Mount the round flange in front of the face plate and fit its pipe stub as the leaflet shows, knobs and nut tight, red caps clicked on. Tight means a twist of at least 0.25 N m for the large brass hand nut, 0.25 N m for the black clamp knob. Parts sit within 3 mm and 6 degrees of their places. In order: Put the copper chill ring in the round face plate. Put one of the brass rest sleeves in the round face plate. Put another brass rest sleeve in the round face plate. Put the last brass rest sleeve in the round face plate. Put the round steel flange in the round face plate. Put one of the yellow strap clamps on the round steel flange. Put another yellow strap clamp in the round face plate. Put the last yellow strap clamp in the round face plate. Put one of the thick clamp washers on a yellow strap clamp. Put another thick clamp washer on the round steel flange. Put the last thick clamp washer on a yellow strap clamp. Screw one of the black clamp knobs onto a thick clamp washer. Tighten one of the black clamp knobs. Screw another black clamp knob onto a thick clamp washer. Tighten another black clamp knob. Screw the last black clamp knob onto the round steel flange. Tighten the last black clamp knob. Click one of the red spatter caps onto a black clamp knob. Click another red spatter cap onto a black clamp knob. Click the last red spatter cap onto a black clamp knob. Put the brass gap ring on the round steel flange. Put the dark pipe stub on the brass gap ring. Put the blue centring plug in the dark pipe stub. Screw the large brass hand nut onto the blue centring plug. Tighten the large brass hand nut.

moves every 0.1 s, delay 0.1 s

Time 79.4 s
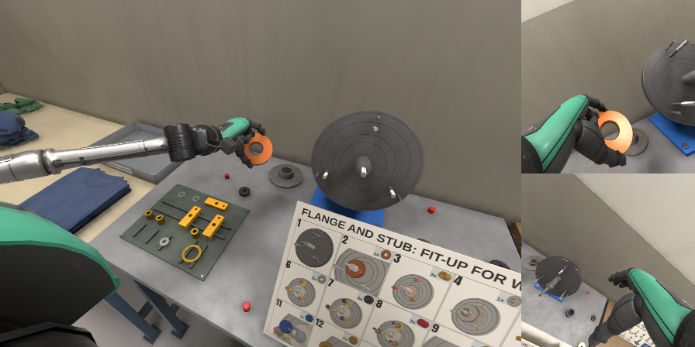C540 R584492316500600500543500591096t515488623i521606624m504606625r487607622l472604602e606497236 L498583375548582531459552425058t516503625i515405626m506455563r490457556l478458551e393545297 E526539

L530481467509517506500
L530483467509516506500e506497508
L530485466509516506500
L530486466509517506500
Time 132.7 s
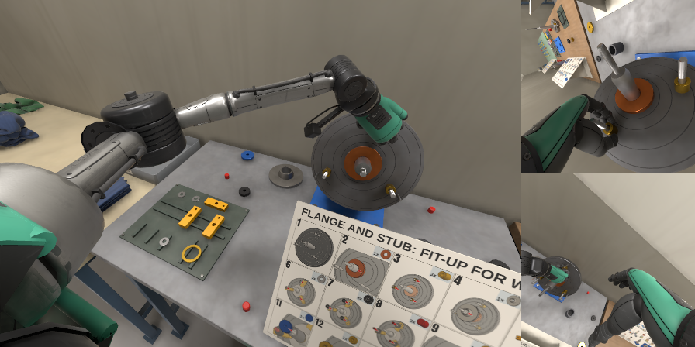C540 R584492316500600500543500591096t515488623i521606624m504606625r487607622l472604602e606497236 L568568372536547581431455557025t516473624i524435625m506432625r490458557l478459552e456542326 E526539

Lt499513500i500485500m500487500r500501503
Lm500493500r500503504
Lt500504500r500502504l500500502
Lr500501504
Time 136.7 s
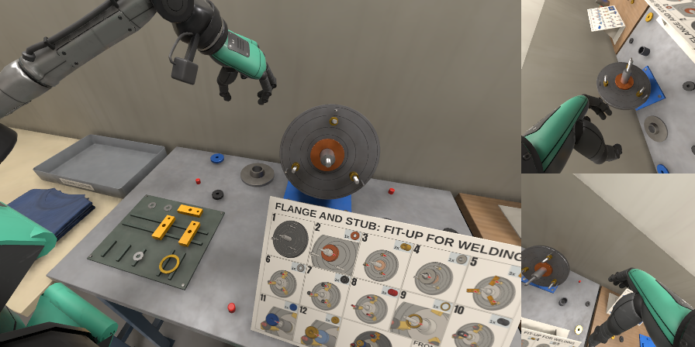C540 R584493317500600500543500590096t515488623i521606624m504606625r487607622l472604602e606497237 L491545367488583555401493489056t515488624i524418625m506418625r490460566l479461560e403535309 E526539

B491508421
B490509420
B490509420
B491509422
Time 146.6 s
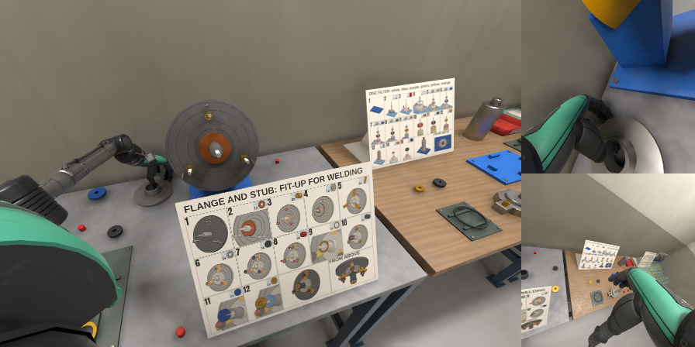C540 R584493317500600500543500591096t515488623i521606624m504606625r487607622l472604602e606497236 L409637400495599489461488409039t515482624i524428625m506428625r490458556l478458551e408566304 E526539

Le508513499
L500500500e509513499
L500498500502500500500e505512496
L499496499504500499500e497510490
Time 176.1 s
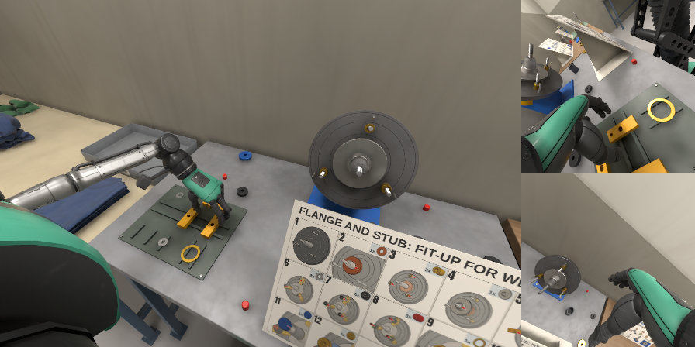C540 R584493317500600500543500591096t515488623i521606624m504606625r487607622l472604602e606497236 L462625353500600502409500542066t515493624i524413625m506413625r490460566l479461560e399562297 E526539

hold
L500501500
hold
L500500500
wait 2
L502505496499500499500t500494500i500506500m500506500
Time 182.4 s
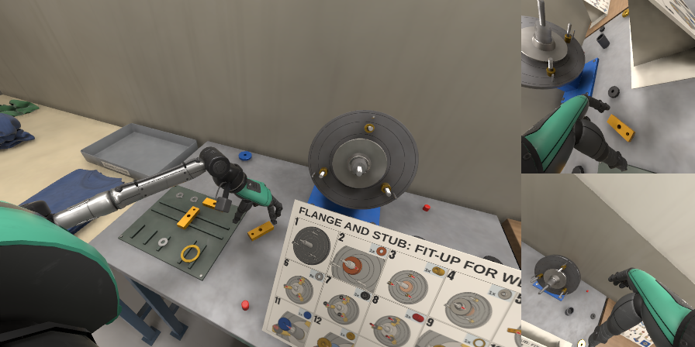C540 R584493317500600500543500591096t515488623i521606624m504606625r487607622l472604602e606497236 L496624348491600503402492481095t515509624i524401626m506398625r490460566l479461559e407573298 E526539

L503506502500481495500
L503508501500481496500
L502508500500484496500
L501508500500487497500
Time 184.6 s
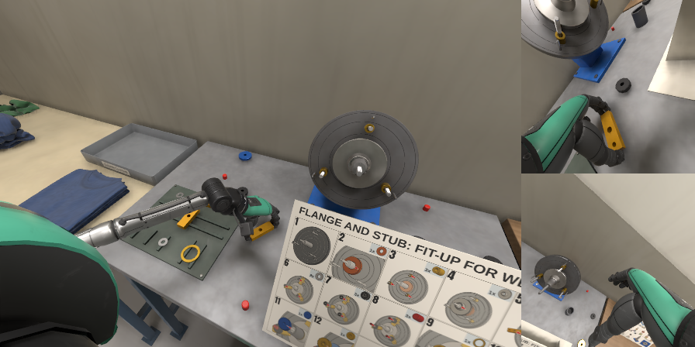C540 R584493317500600500543500591096t515488623i521606624m504606625r487607622l472604602e606497236 L499638349500600501416501446075t515499624i524409625m506408625r490460566l479461559e407580291 E526539

Lt501480500i500506501m500507500r500500498l500500498
Lt501469498i499512501m500513499r500500497
Lt502468497i499515500m500515498r500500497l500500497
Li499517500m500516498r500500497
Lr500500497l501499498
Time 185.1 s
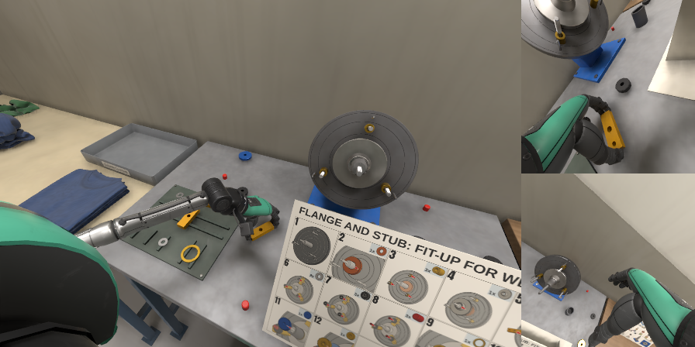C540 R584493317500600500543500591096t515488623i521606624m504606625r487607622l472604602e606497237 L499638349500600501416501446071t515495625i524409625m506409625r490460563l479461557e407580291 E526539

Lr500500497l501499498
L500498500r500500497l500499498
L500491500501502500500
L501481500502504501500r500499497l500500498
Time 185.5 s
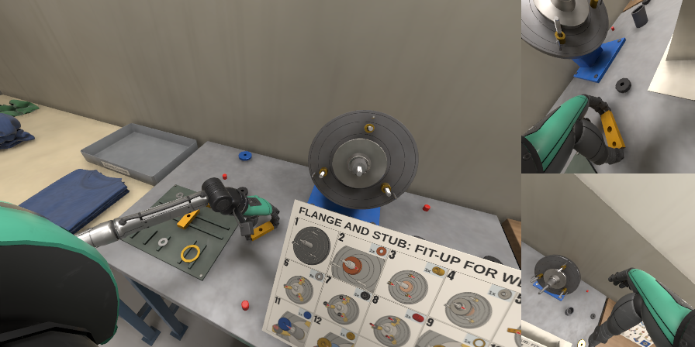C540 R584493317500600500543500591096t515488623i521606624m504606625r487607622l472604602e606498236 L499638349500600501416501447071t515495625i524409625m507409625r491460559l479459554e407579292 E526539

L503473499503508504500
L507469499505512506500l500499498
L510467499506515508500r499499499
L513466499507516508500
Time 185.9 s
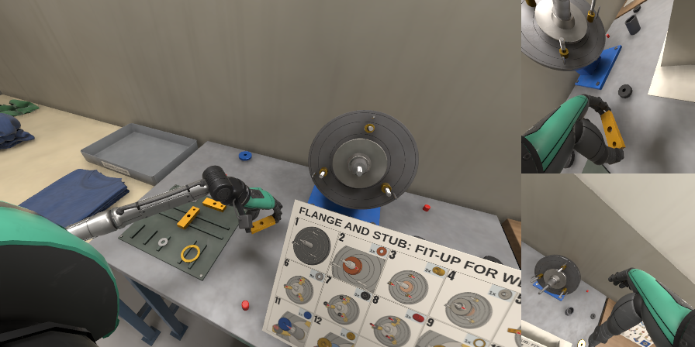C540 R584493317500600500543500591096t515488623i521606624m504606625r487607622l472604602e606497236 L501627349494600507409498458071t515495625i524409625m507409625r491459557l479459552e408576296 E526539

L515465500507516508500
L516465499506516508500r500498499
L517465499506516508500
L518466499506516508500
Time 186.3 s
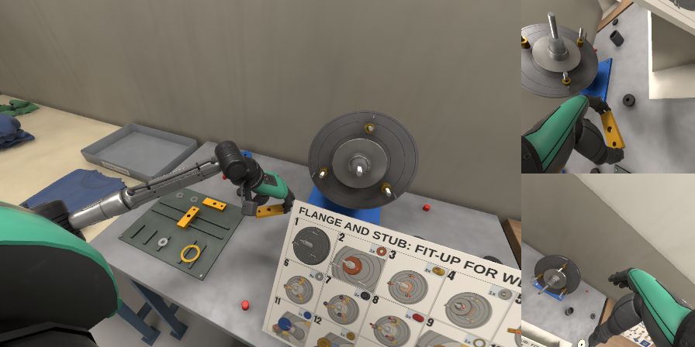C540 R584493317500600500543500590096t515488623i521606624m504606625r487607622l472604602e606497236 L506612349485597519403489480071t515495625i524409625m507409625r490458556l478458551e415574304 E526539

L519466500507516508500
L519466500507516508500
L519466499507516508500
L520466500506516508500
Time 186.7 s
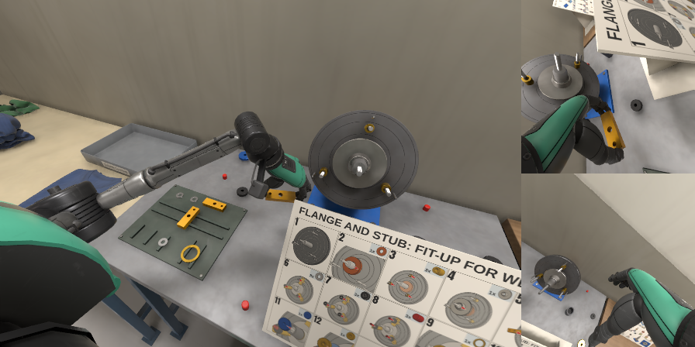C540 R584493317500600500543500590096t515488623i521606624m504606625r487607622l472604602e606497236 L514598350480592533402478501071t515495625i524409625m507409625r490457556l478458551e426571312 E526539

L520467500506516508500
L520468500507516508500
L519469499507516508500
L519470499507516508500
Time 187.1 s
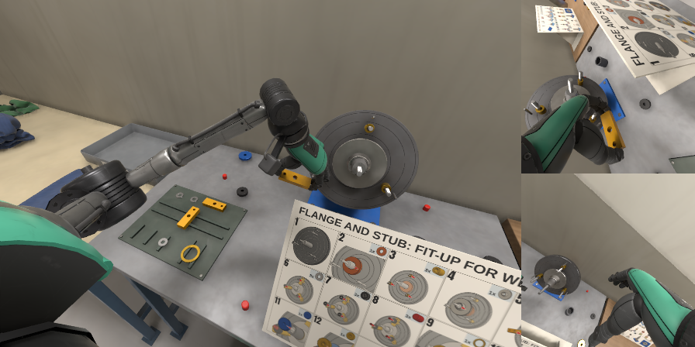C540 R584493317500600500543500590096t515488623i521606624m504606625r487607622l472604602e606497236 L522585350479586546408466521071t515495625i524409625m507409625r490457556l478458551e439565319 E526539

L519471499507515508500
L518472499507516508500
L518475499507516508500
L517477499507516508500
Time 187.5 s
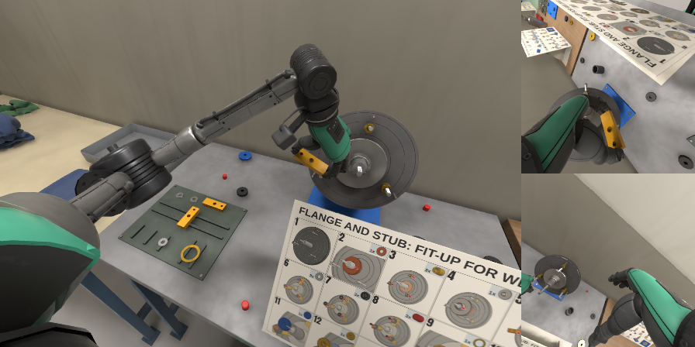C540 R584493317500600500543500590096t515488623i521606624m504606625r487607622l472604602e606497236 L530573351481578559420452537071t515495625i524409625m507409625r490457556l478458551e450558323 E526539

L517479499507516508500
L516480499507516508500
L516482499507516508500
L515485499507516508500
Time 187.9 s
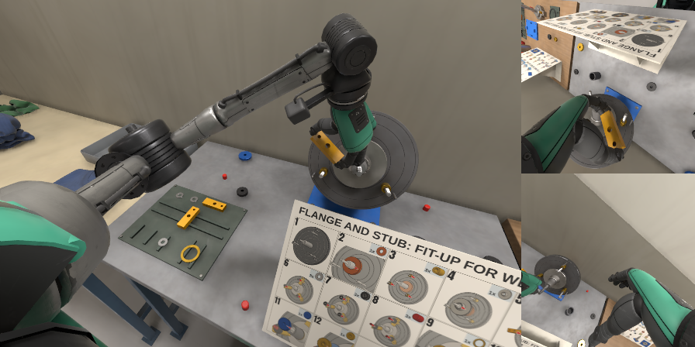C540 R584493317500600500543500591096t515488623i521606624m504606625r487607622l472604602e606497236 L537564351487570571437439548071t515495625i524409625m507409625r490457556l478458551e459550325 E526539

L515487499507515507500
L515490498507515507500
L514492498507516508500
L513495498507516508500
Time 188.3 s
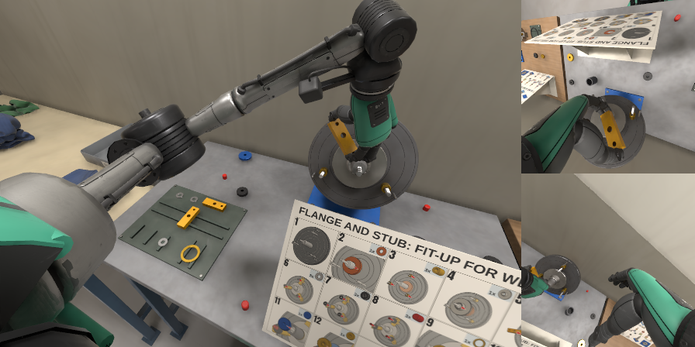C540 R584493317500600500543500591096t515488623i521606624m504606625r487607622l472604602e606497236 L544559351497561579456428554071t515495625i524409625m507409625r490457556l478458551e465545325 E526539

L513497499507516508500
L512498500507516508500
L512499500507516508500
L511499501507516508500
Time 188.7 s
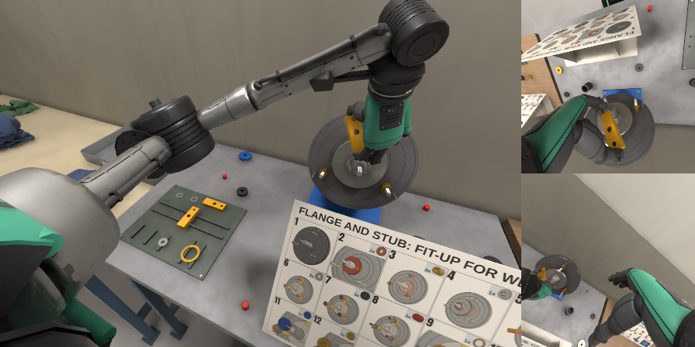C540 R584493317500600500543500591096t515488623i521606624m504606625r487607622l472604602e606497236 L550558351509553584478418553071t515495625i524409625m507409625r490457556l478458551e469542324 E526539

L511500503507516508500
L510501504507516507500
L509502506507516507500
L508503508506515508500
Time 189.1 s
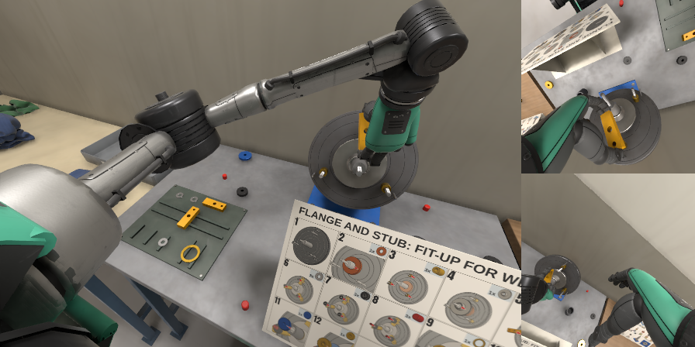C540 R584493317500600500543500591096t515488623i521606624m504606625r487607622l472604602e606497236 L555558352523546586500412547071t515495625i524409625m507409625r490457556l478458551e470540324 E526539

L507503508505512506500
L504503507504510505500
L503502506503506503500
L502502506502503502500
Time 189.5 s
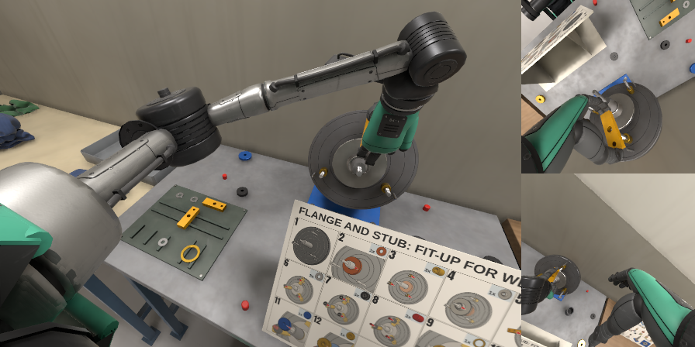C540 R584493317500600500543500591096t515488623i521606624m504606625r487607622l472604602e606497236 L558559355533543584514410540071t515495625i524409625m507409625r490457556l478458551e471540324 E526539

L502501504
hold
L500499500
hold
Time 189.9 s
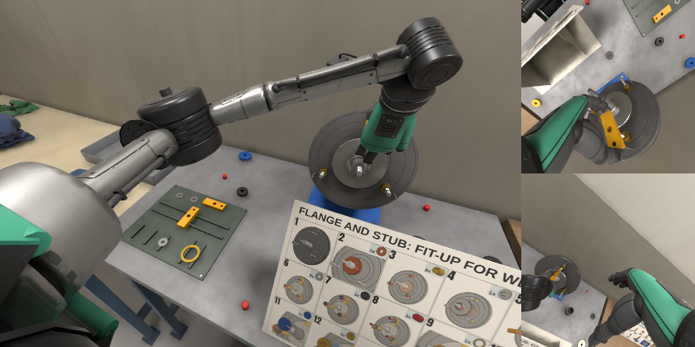C540 R584493317500600500543500591096t515488623i521606624m504606625r487607622l472604602e606497236 L559560357534542584517409538071t515495625i524409625m507409625r490457556l478458551e471539324 E526539

hold
L501500502501501500500
L503501504
L504502505
L503502505
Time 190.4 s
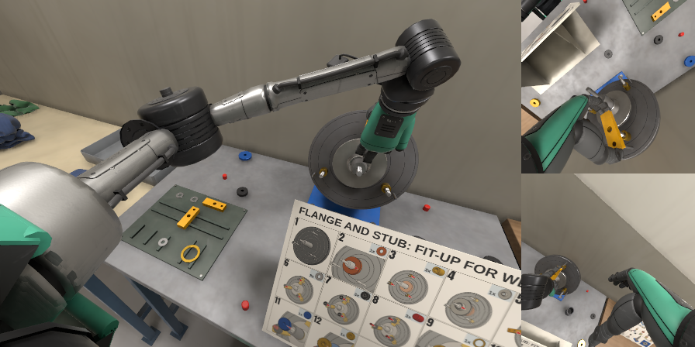C540 R584493317500600500543500591096t515488623i521606624m504606625r487607622l472604602e606497236 L560561359535541584517409537071t515495625i524409625m507409625r490457556l478458551e472539324 E526539

L502501504
L502501503
L501501502500501499500
L501500502
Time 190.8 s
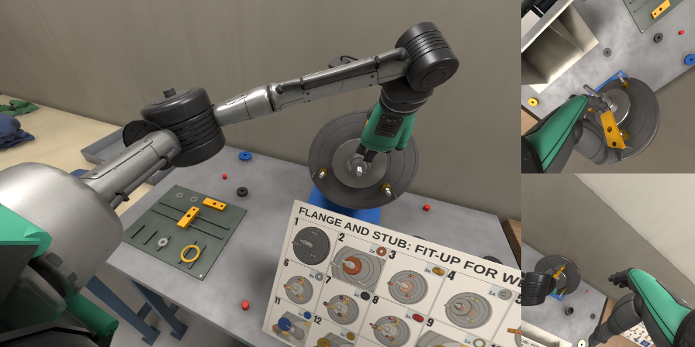C540 R584493317500600500543500591096t515488623i521606624m504606625r487607622l472604602e606497236 L561562361535541584517409537071t515495625i524409625m507409625r490457556l478458551e472540324 E526539

L500499501500500500500
hold
hold
L502502505
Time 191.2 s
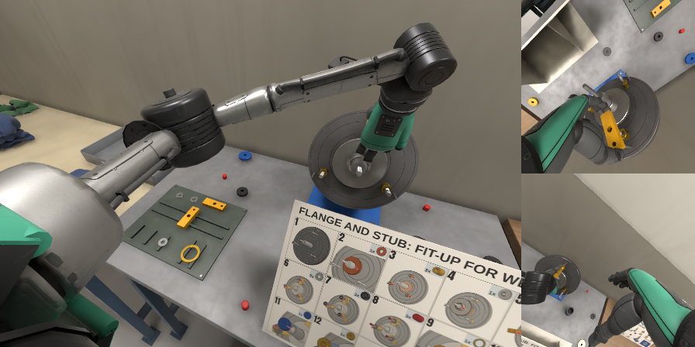C540 R584493317500600500543500591096t515488623i521606624m504606625r487607622l472604602e606497236 L561562361535541584517409538071t515495625i524409625m507409625r490457556l478458551e473540323 E526539

L505506512
L507508516
L508508516
L506506513
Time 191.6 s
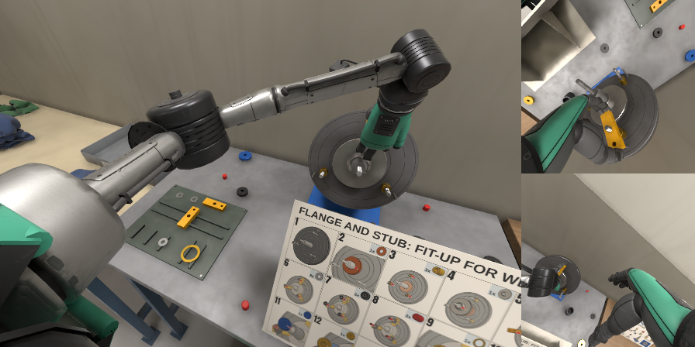C540 R584493317500600500543500591096t515488623i521606624m504606625r487607622l472604602e606497236 L564565367535541584517409538071t515495625i524409625m507409625r490457556l478458551e475540322 E526539

L504504510
L503503506
L503502504
hold
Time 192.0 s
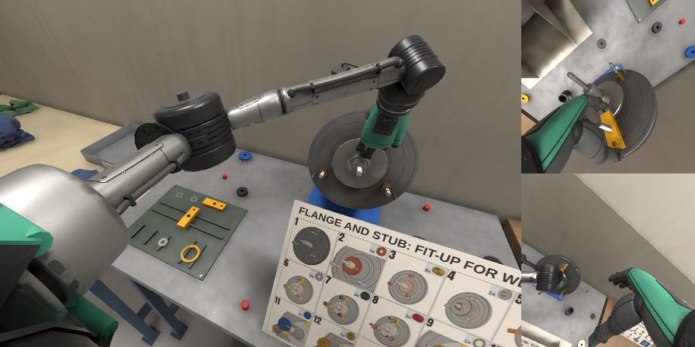C540 R584493317500600500543500591096t515488623i521606624m504606625r487607622l472604602e606497237 L565566370535541584517409538071t516495625i524409625m507409625r490457556l478458551e477540322 E526539

hold
hold
Lt501477498i498512500m500512499
Lt500492500i499504500m500504500
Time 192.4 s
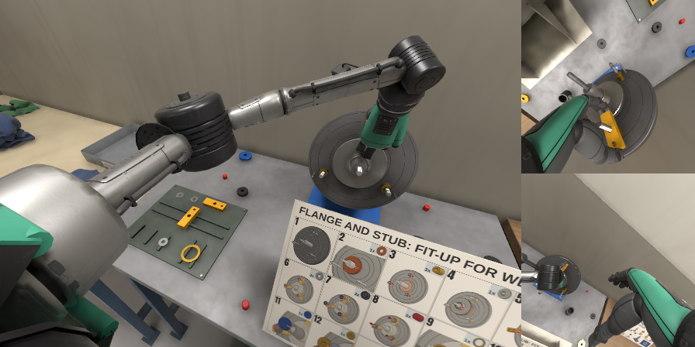C540 R584493317500600500543500591096t515488623i521606624m504606625r487607622l472604602e606498237 L566566370535541584517409538073t516496624i524408625m507408625r490457556l478458551e478540322 E526539

Lt500501500i500499500m500499500
Lt500501500m500499500
Lt500502500i500499500m500499500
L500501502t500502500i500498500m500498500
Lt500506500i500495500m500494500r500501501l500501501
Lt500506500i500493500m499493501r500501502l500502504
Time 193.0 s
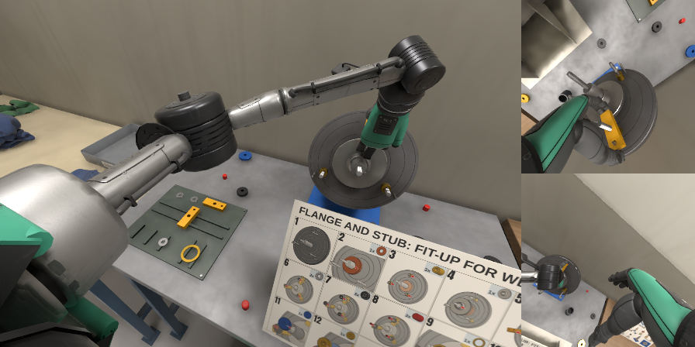C540 R584493317500600500543500591096t515488623i521606624m504606625r487607622l472604602e606498237 L566566370536541584517409538081t516500624i524404625m507405624r490457556l478459552e478540322 E526539

Lt499504500i500496500m499493501r500502506l500501503
Li500501500m499494501r500501504l501502503
L499500500m500495500l501501504
L494495489r500500502
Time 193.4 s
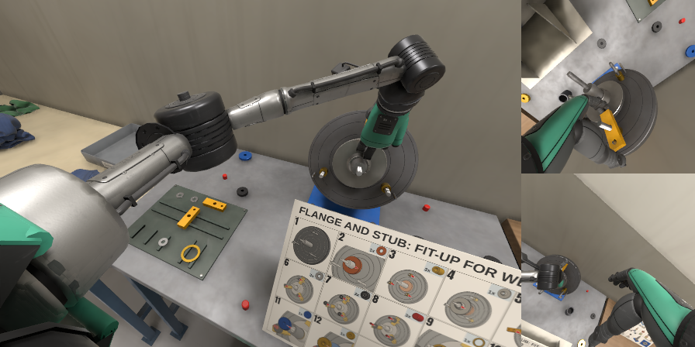C540 R584493317500600500543500591096t515488623i521606624m504606625r487607622l472604602e606498237 L566566370536541584517409538089t515504624i524401625m506400625r490459561l479461555e478540322 E526539

L489489477500499500500m500501500l500499503
L485487474497496499500m500504500r500500502l500500502
L482490480493492497500m500504500r500500502
L477496489490489496500r500500502
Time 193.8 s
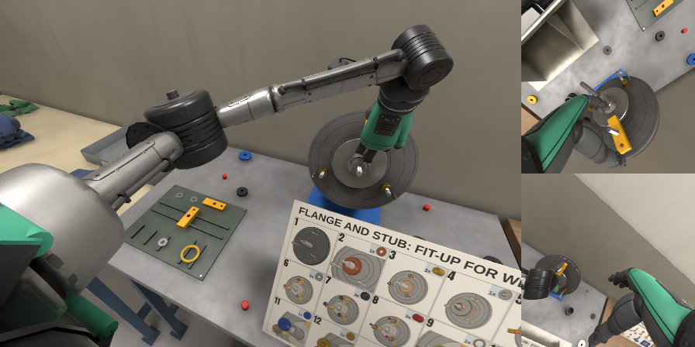C540 R584493317500600500543500591096t515488623i521606624m504606625r487607622l472604602e606498236 L561562362533543584515410541088t515504624i524402625m506400625r490459563l478461559e474540323 E526539

L470503496488487497500m500501500r500500502e481503505
L463506499487485497500
L458506500487485497500r500501501
L453507500488486496500
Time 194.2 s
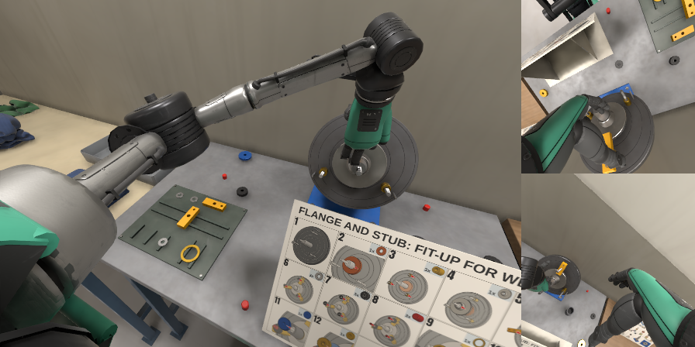C540 R584493317499600500543500591096t515488623i521606624m504606625r487607622l472604602e606497236 L545564360519557580499419559088t515504624i524402625m506402625r490459566l479461559e462543325 E526539

L449508500488486496500
L447510500487485497500
L448512500487485497500
L449515501487485497500
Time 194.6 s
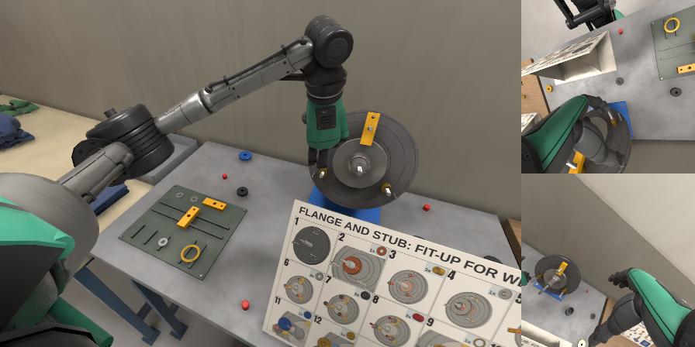C540 R584492317500600500543500591096t515488623i521606624m504606625r487607622l472604602e606497237 L526568360508568572484429569088t515504624i524402625m506402625r490460566l479461559e450547326 E526539

L449517502487486496500
L450519502487486496500
L451522501488485496500
L453524501488485496500
